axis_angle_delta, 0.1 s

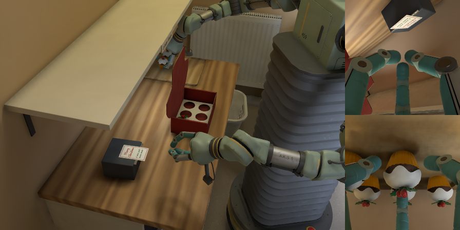R 578 -456 42, 43 -20 -88, 76 61 23, 64, tips 0 -40 146, 34 20 146, -35 20 146. L 634 289 164, 66 -56 -50, 65 76 0, 8, tips 0 12 147, 10 -6 147, -10 -5 147. Base. Camera 746 988 886, -11 -76 -64, -99 14 1

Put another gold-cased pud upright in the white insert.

right position: 0.1 -0.1 -0.1; gripper: 6.3; thumb: 0.0 0.0 0.0; index: 0.0 0.0 0.0; middle: 0.0 0.0 0.0
left position: 0.0 0.0 0.0; gripper: 0.8; thumb: 0.0 0.0 0.0; index: 0.0 -0.1 0.0; middle: 0.0 0.0 0.0
base: 0.0 0.0 0.0
